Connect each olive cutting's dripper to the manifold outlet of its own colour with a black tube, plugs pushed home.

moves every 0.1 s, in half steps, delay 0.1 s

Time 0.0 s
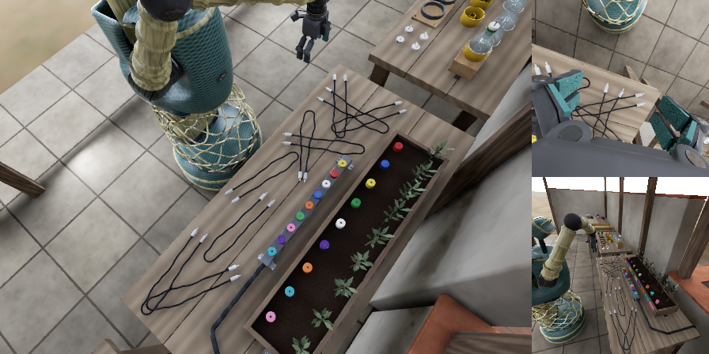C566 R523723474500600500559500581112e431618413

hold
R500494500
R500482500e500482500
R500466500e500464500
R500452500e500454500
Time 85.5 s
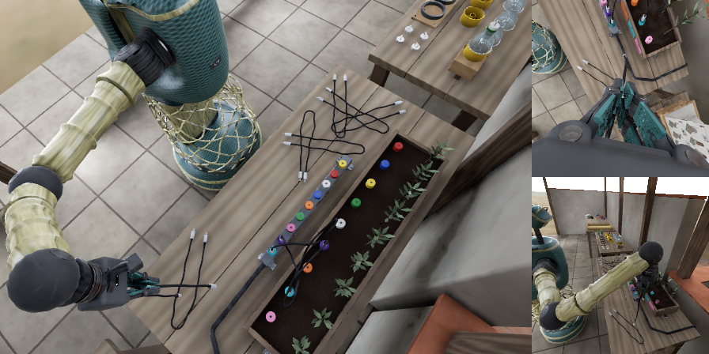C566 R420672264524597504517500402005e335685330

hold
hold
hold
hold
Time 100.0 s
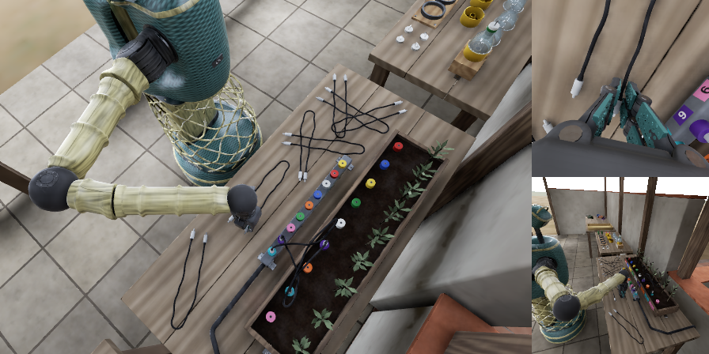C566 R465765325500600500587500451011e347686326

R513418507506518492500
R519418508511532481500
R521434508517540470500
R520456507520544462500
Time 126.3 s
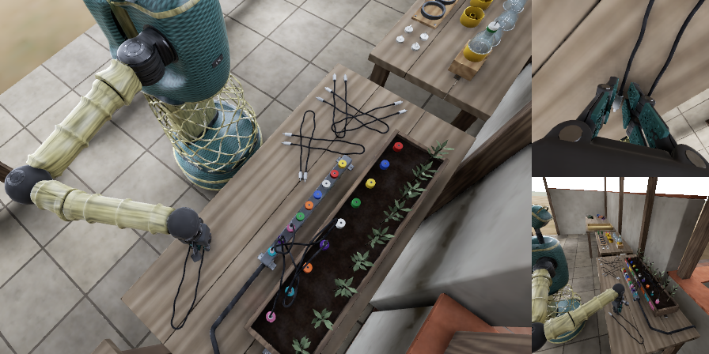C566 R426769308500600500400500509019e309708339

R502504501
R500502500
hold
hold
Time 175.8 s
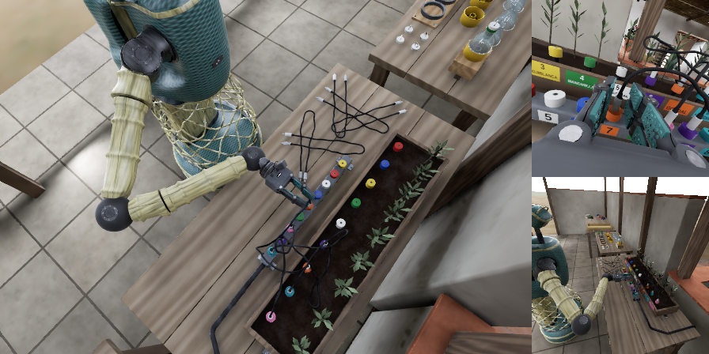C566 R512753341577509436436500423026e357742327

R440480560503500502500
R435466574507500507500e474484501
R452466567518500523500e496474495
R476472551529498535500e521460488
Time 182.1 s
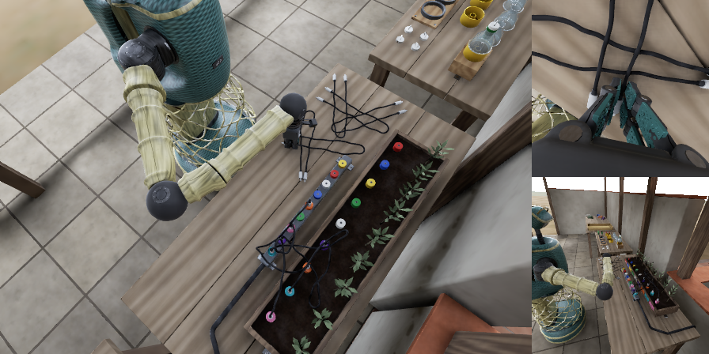C566 R504770403501600501478501402011e411714327

R519464477
R526446464
R522430445498504499500e486472495
R516422426497512493500
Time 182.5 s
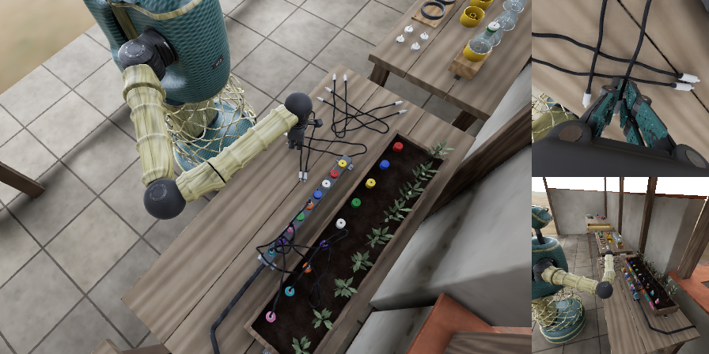C566 R508759395501600500477500403011e410709326

R505430420494518481500
R493444424489522470500
R487458432485522462500
R487466439483522458500e406504487
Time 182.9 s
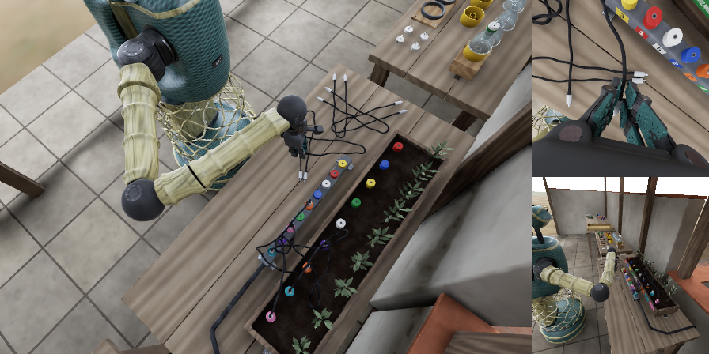C566 R508746379520598492463500407011e393704323

R488474445481522457500
R486478448479520458500
R486478451476518458500
R488482452475516460500
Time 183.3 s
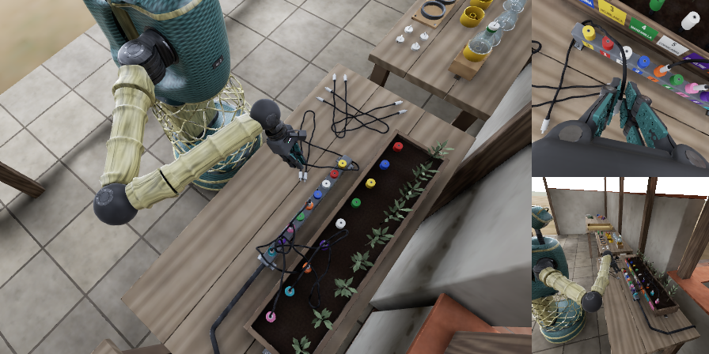C566 R505741367547584473449500414011e375705321

R488484452475516460500
R487486453472516460500
R487486453470514459500
R489486453470512459500
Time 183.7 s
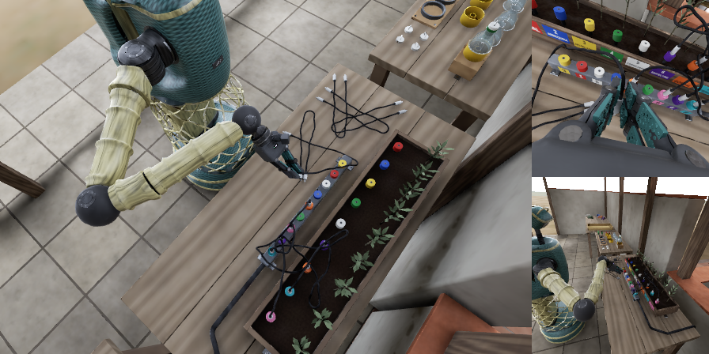C566 R502738356564559452440500420011e362709322

R491488454468508459500e453540508
R492492453466506461500e453548508
R496496448468504459500e456542510
R500500446469502461500
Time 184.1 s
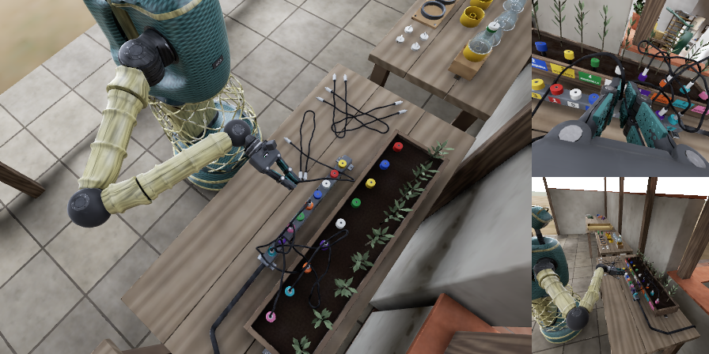C566 R501735345575525438436501423011e352717324

R506512443474500471500
R516524440481500482500
R522534452491500491500
R524534470
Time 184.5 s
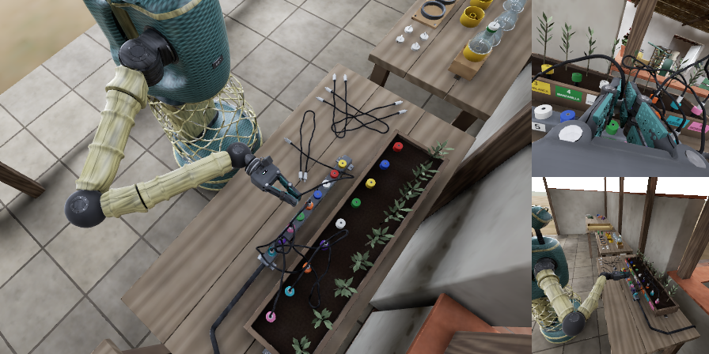C566 R503740333577505436436500423011e348722325

R517526483
R511518491500500500500
R508510496
R504504498
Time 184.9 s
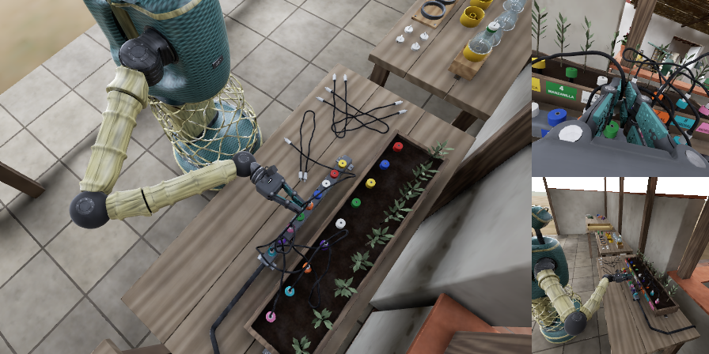C566 R506744330577505436436500423011e351724325

hold
hold
R502500501
R502500501
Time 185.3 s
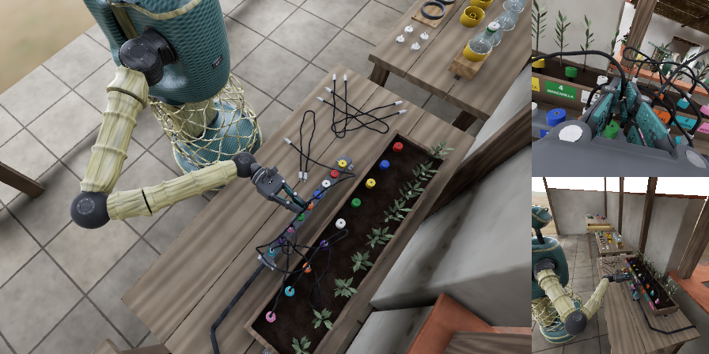C566 R506744330577505436436500423011e351724325

hold
hold
R498504499
R500510497
R500516497
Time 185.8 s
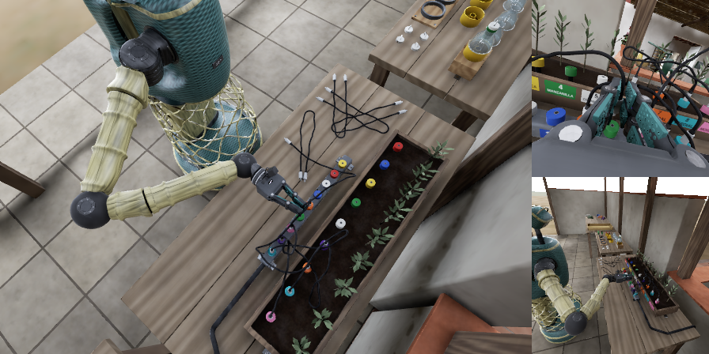C566 R506745330577505436436500423011e351724325

R498520499
R498520499
R500518500
R500516500
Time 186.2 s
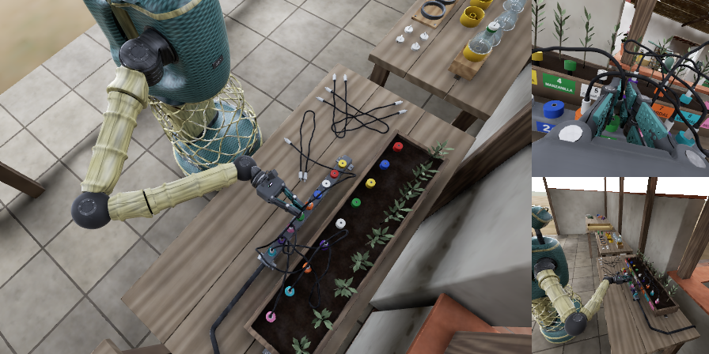C566 R506750329577505436436500423011e351726325

R500514500
R500512500502500501500
R502514501
R502516501
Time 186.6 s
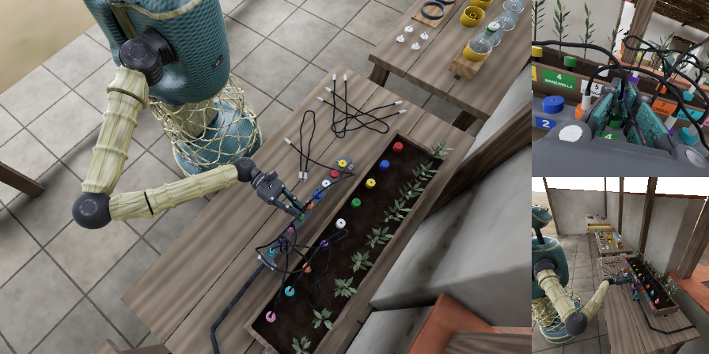C566 R506751329577504436436500423011e351726325

R502516501503500502500
hold
hold
R503524500504500505500
R503534500507500507500
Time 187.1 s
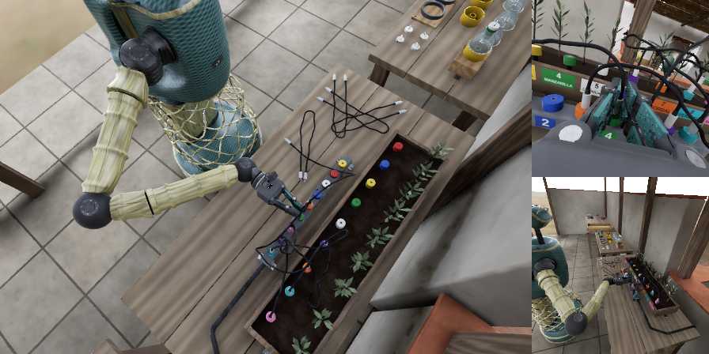C566 R506752329577505436436500423011e351726325

R503538500509498509500e499510502
R503534500507498507500
R503536500
R503534500
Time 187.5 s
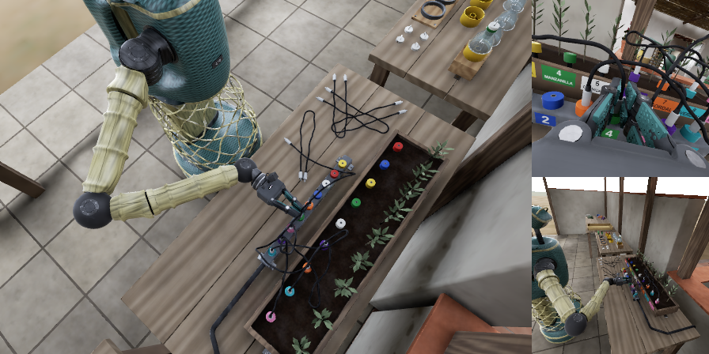C566 R506753329577506436436500423011e351727325

R503526500507500505500
R502516501503500502500
R499506502500500500500
R499498502498500499500
R500496503
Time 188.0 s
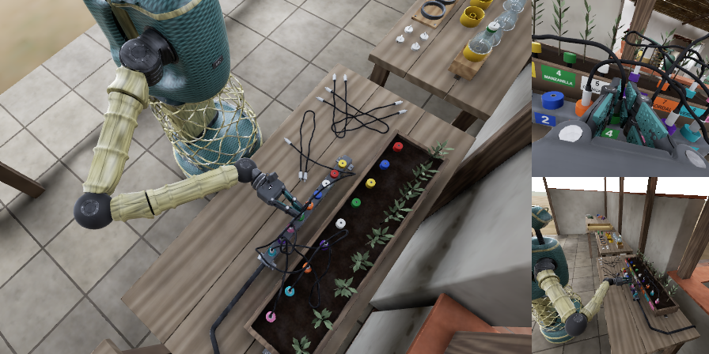C566 R506753329577505436436500423011e351728325

hold
hold
R500496503500498500515
hold
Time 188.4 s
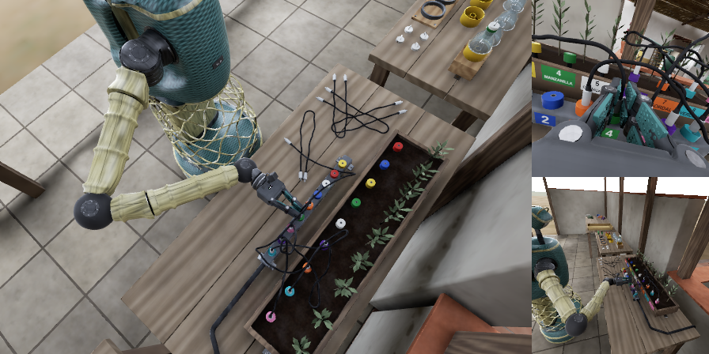C566 R506753329577505436436500423012e351727325

R499496502
hold
R498500503
R491500509
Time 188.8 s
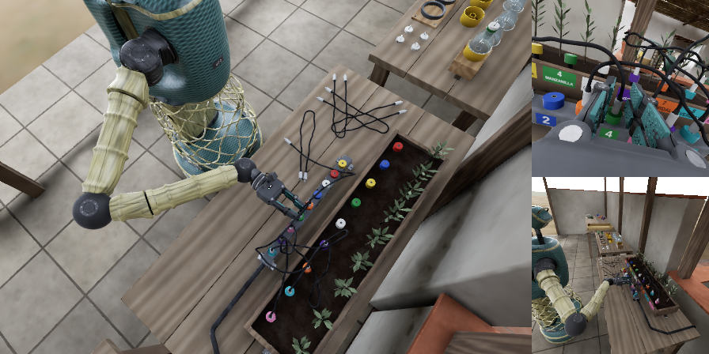C566 R505753330577505437437500423026e350727325

R480500518
R466498530
R451490548
R438476569502502501500
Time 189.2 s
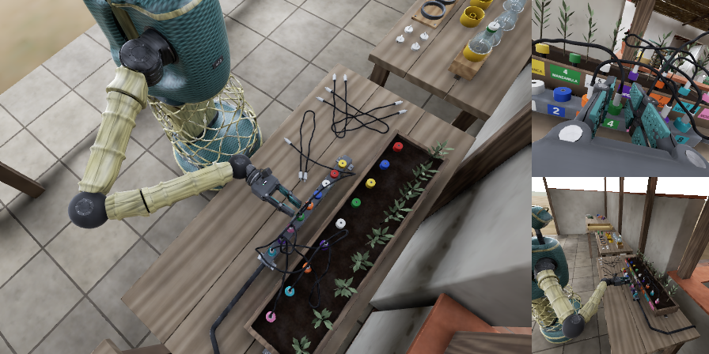C566 R498752336577505437437500423026e345726326

R445468574510502510500
R467470563521500525500
R488474551529500535500e515468493
R497480545531502539500e535468488
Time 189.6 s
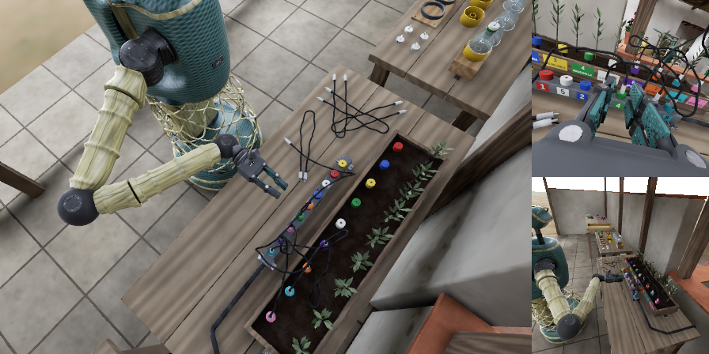C566 R490746349574526438436501423026e343720326

R500482544534502539500e548466488
R501484543534502539500e555464488
R503486544534502539500e561464487
R505488545534504539500e573466488
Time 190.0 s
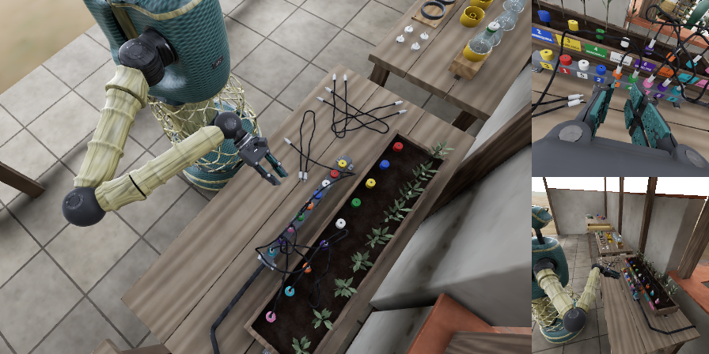C566 R490743359561559448435501424026e354713323

R506488546534504539500e577468489
R507486549534504539500
R508488555534504539500
R510490559535506537500
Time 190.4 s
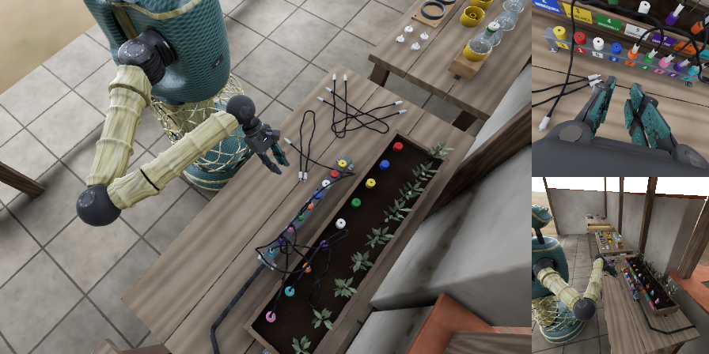C566 R490740369540585464432500426026e370706322

R512490563535506537500e592486502
R513490568535506537500
R516492578534506534500
R520492588533506533500
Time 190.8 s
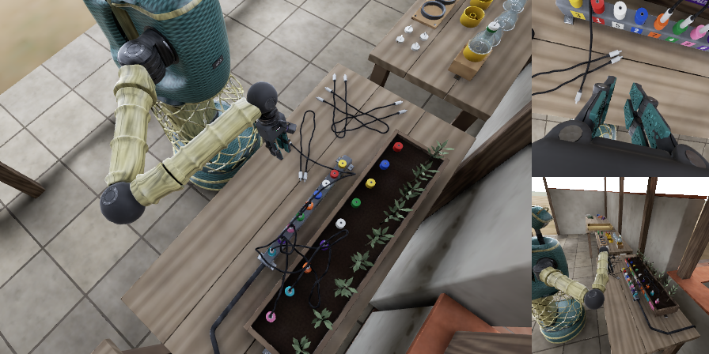C566 R493739384514598487429500429026e389704322

R524494593526506526500e596496514
R524496591516508516500e582478517
R520498578e564462517
R517498559503504502500e548468515
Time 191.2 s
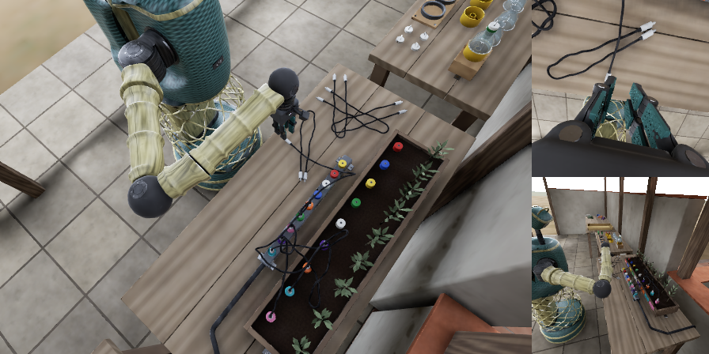C566 R497738403500600499426500433026e407699326

R513500541e533490509
R508500523501502498500
R503496512
R501496508
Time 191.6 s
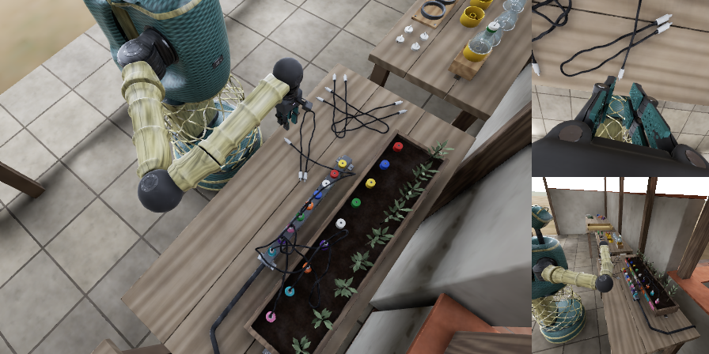C566 R499738409501600500425500434026e412697327

hold
hold
hold
hold
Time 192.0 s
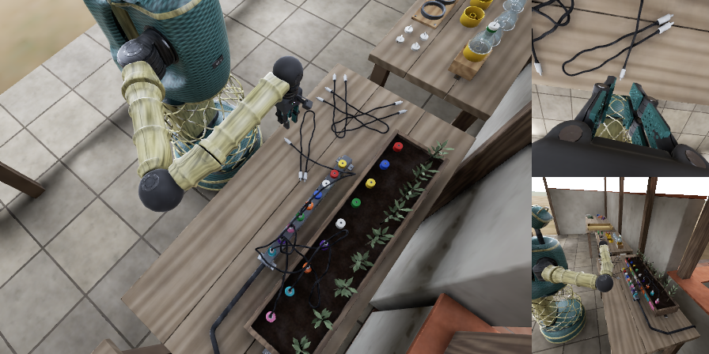C566 R499737409501600500425500434026e412697328

R502504497
R506510492
R509518487
R512528484
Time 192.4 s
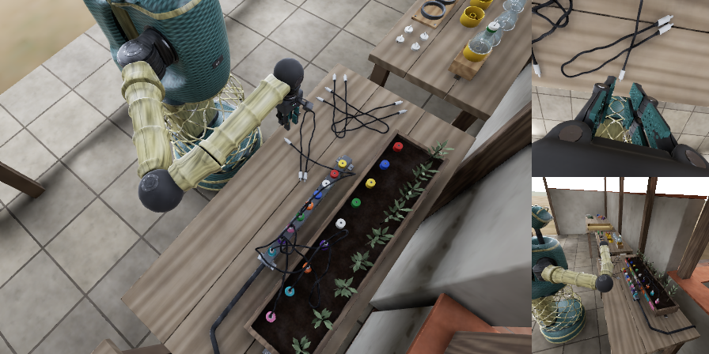C566 R500740408501600500425500434026e412698327

R512542484
R510556485e495530497
R509568487500500500500e495538497
R507576490e495540497
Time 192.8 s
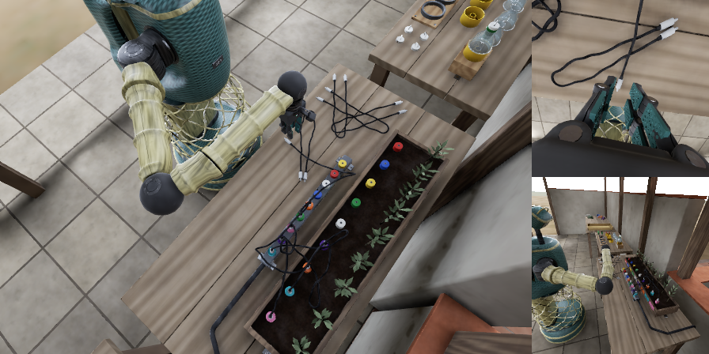C566 R503751404500600500425500434026e411704327

R503574495e497538498
R501568498
R500556500
R500542500
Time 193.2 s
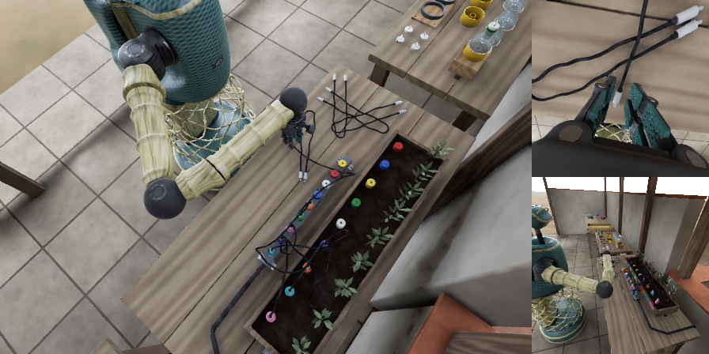C566 R503766403500600500425500434026e411711326

R499524502
R499514502e500514500
R500506500
R500504500
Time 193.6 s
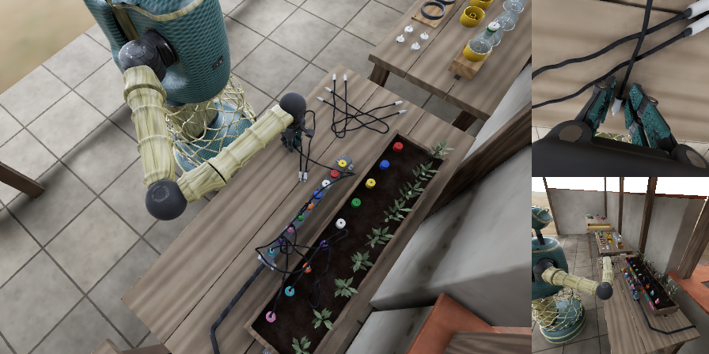C566 R503770403501600500425500434026e410714326

hold
hold
hold
R500504500500500503474
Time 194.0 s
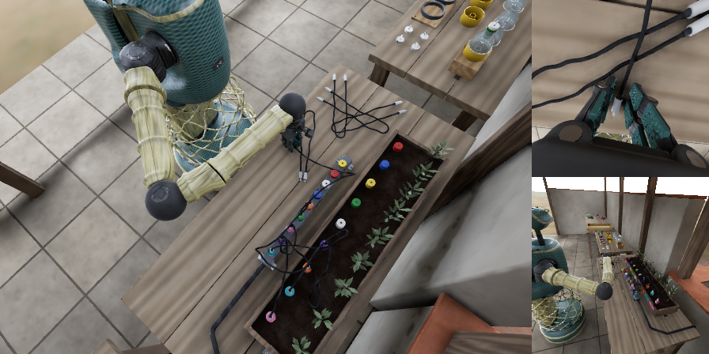C566 R503770403501600500425501434026e410713326

hold
hold
R502500501
hold
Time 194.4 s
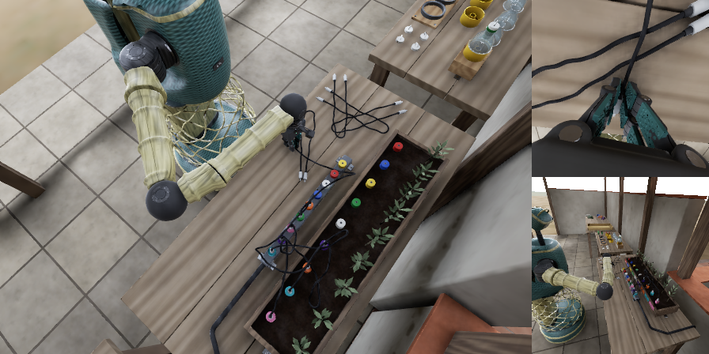C566 R503770403500600500425500434011e411714326

hold
hold
R500488500
R500472500
R501450496
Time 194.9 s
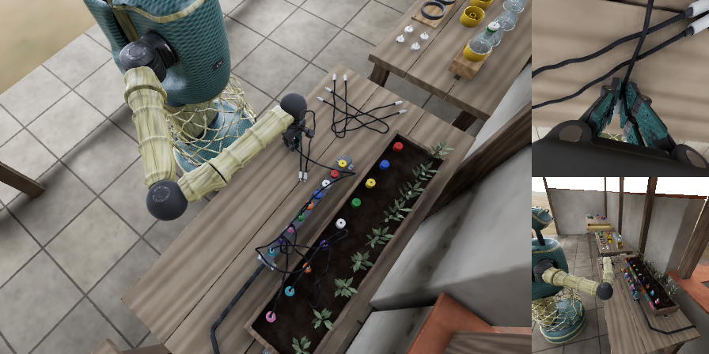C566 R503769403500600500425500434011e411712326

R504430488498500499500e496468499
R512410469495498494500e487458498
R520400455487494488500e484446498
R523412447476492478500e478448499
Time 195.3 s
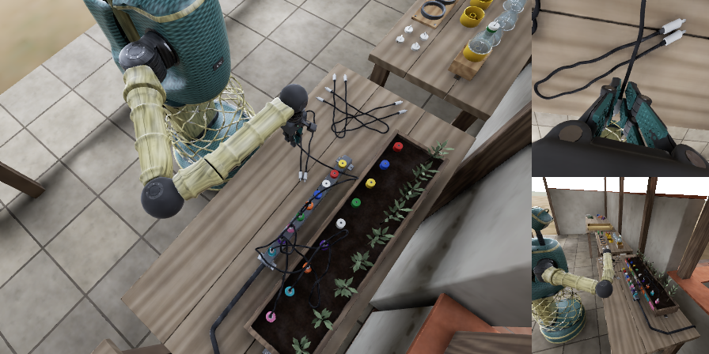C566 R505752399504600497426501433011e408703326

R524432449468492469500e477462498
R525452451464492464500
R525460451461492462500
R524468456462494460500
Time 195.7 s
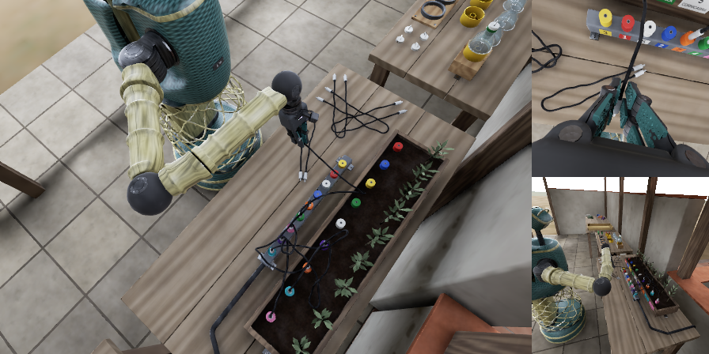C566 R510738387526593475430501428011e402696325

R526468457462494460500
R526472457463494459500e466508493
R529474457463494459500e469518492
R529478457463494459500e470520493
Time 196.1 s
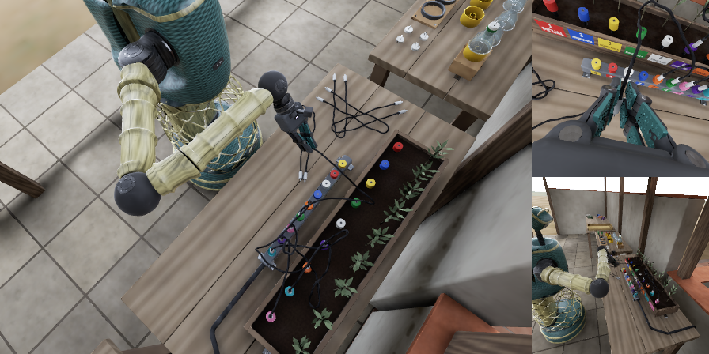C566 R516732377552571454433500425011e395696324

R531480456463496459500e474528491
R533482454464496457500e477534494
R535484451464496457500
R539488449464498457500
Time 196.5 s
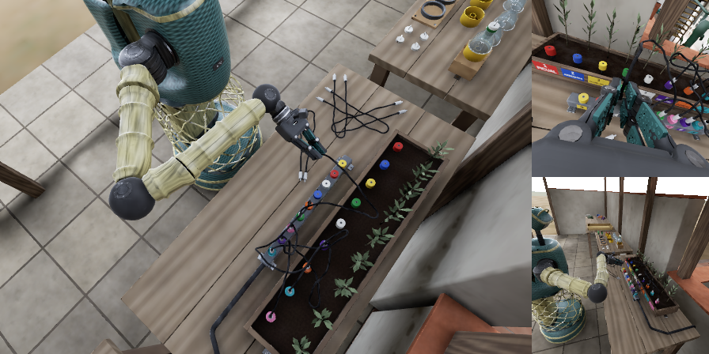C566 R523727367571538441436500424011e391702323

R547492445466498458500
R562502434471498465500
R572512424477500474500
R573524429486500485500
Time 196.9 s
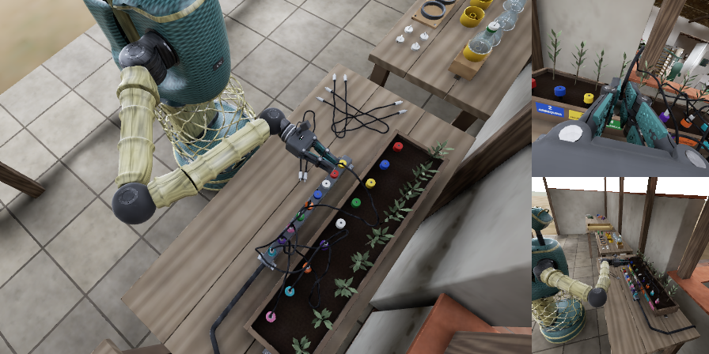C566 R535725353577504436436500423011e393710323

R566530442
R553530454
R541526468
R527520480
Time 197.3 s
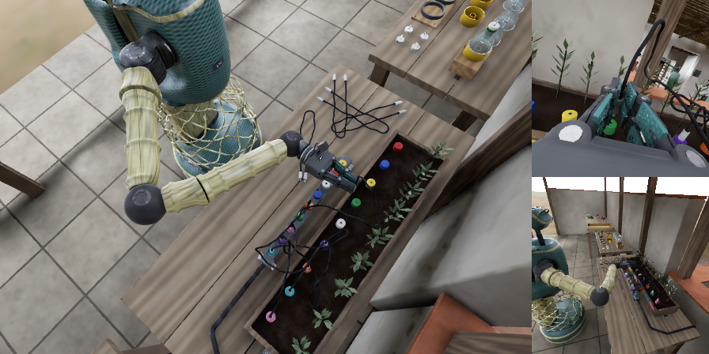C566 R547730341577498436436500423011e398713324

R517514487
R509508494
R506504499
Re500508500
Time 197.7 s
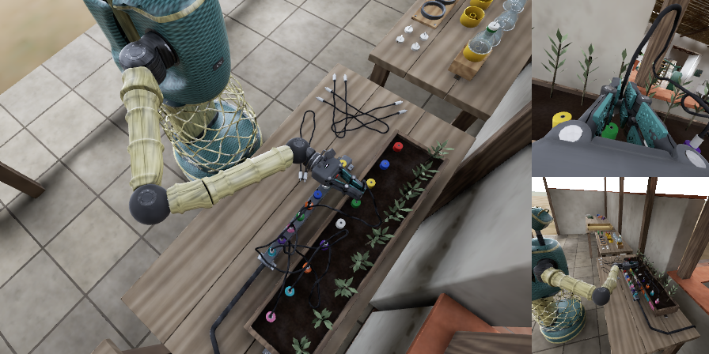C566 R551733338577498436436500423011e400713324

hold
R500500500
hold
hold
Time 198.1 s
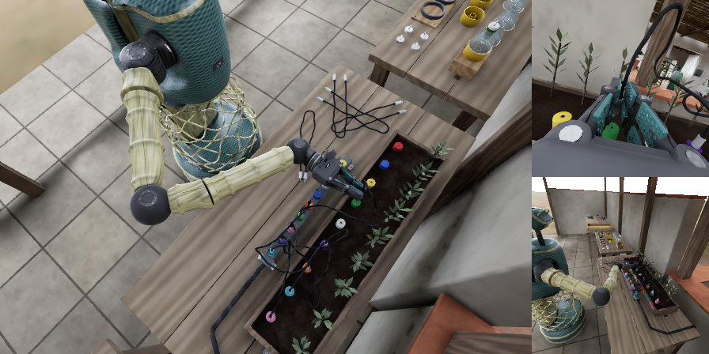C566 R551733338577498436436500423011e400714324

R498504499
R497510498
R498516496
R500520497
R498520499
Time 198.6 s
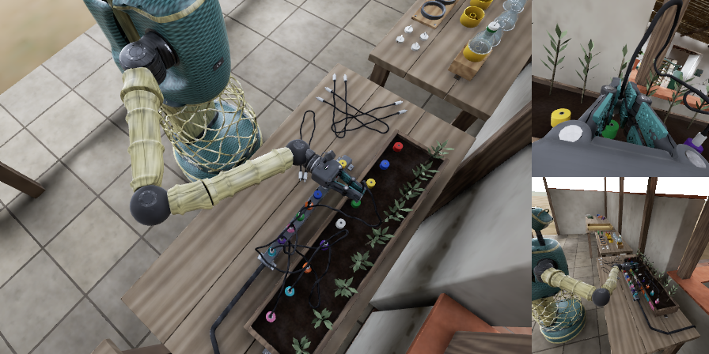C566 R551736337577498436436500423011e399716324

R500518500
R500516500
R500514503
R500512503502500501500
